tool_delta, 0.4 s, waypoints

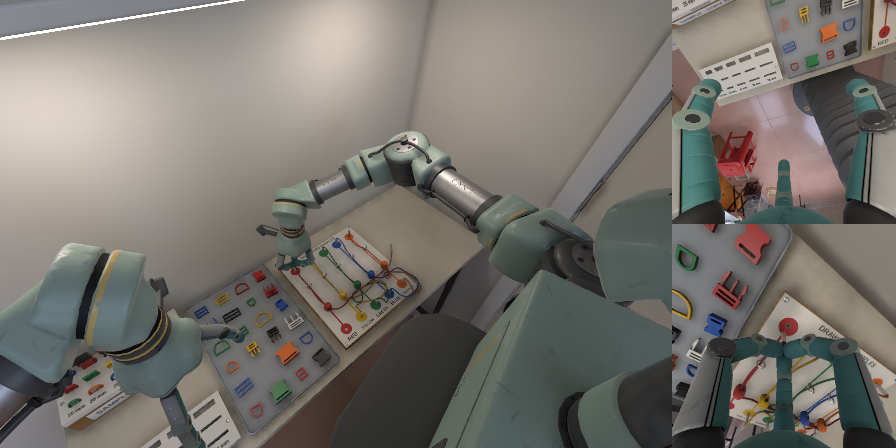R -121 714 516, -6 100 2, 71 3 70, 0, tips 0 -10 133, 8 4 132, -4 3 133. L -207 467 135, 0 100 0, 62 0 78, 142, tips 0 82 147, 71 -41 147, -71 -41 147. Base. Camera 1537, 0 73 69, 100 1 0

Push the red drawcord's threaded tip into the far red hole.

R503499501500498497501t500504498i497499498m505496496 L500500500500500500500 B500500500
